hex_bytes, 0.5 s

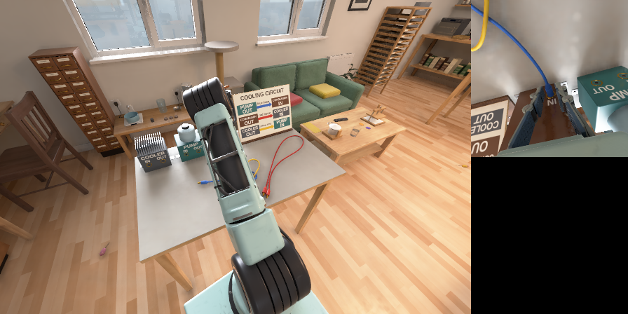R -83 620 756, -12 96 27, -91 0 -41, 29. Base. Camera 703, 0 69 73, 100 0 0

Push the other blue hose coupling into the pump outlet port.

9E69AE6686D77D843DCB07FC8017FF
